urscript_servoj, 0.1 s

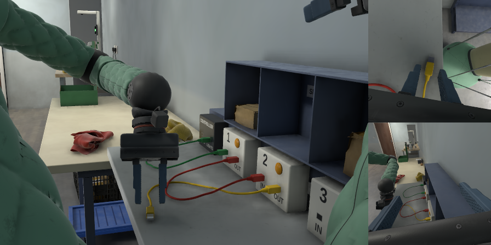R joints 18 29 20 128 -78 84 -39, 603 -312 373, 34 93 -16, 93 -31 20, 110. L joints 65 38 -94 134 -109 64 -19, 429 -39 33, -18 -42 -89, -92 39 0, 34. Torso joints 730. Camera 174 -656 327, 46 86 -22, 89 -46 1
servoj([0.3080, 0.5093, 0.3429, 2.2376, -1.3580, 1.4726, -0.6728]) # right
rq_move(0) # right
servoj([1.1372, 0.6715, -1.6329, 2.3305, -1.9031, 1.1171, -0.3357]) # left
rq_move(177) # left
set_torso([0.730])

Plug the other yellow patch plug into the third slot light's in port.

servoj([1.1321, 0.6632, -1.6526, 2.3195, -1.9244, 1.1018, -0.3323]) # left
